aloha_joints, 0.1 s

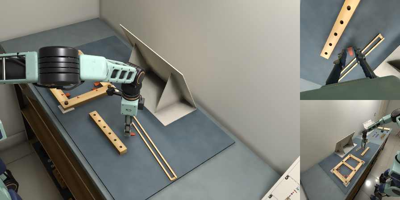R joints 58 67 54 95 115 -54 -115, 521 -191 43, 1 0 -100, 68 73 1, 30. Torso joints 455. Base. Camera 11 -841 974, 50 54 -68, 79 -61 10
[1.005, 1.162, 0.934, 1.661, 2.011, -0.947, -2.014, 0.21, 0.455, 0.000, 0.000, 0.000]

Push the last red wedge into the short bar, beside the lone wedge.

[0.997, 1.178, 0.919, 1.656, 1.997, -0.930, -2.007, 0.21, 0.455, 0.000, 0.000, 0.000]
